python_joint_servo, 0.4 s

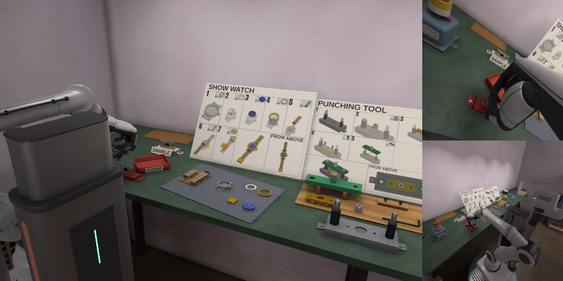R joints 90 -44 132 -15 63 -19, 86 -332 63, 0 -3 -100, 3 -100 3, 0, tips 24 55 155, 26 77 157, 9 64 89, -14 61 80, -31 59 72. Torso joints 193. Base. Camera -793 345 539, 54 -77 -35, -82 -57 0
arm.servo_j([1.571, -0.764, 2.299, -0.269, 1.092, -0.331])
arm.gripper.move(0.000)
arm.move_thumb(0.024, 0.055, 0.155)
arm.move_index(0.026, 0.077, 0.157)
arm.move_middle(0.009, 0.064, 0.089)
arm.move_ring(-0.014, 0.061, 0.080)
arm.move_little(-0.031, 0.059, 0.072)
torso.move(0.193)
base.move(0.000, 0.000, 0.000)

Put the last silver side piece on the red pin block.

arm.servo_j([1.566, -0.766, 2.306, -0.280, 1.100, -0.328])
arm.move_thumb(0.025, 0.061, 0.152)
arm.move_index(0.027, 0.071, 0.154)
arm.move_ring(-0.014, 0.061, 0.079)
arm.move_little(-0.030, 0.059, 0.073)
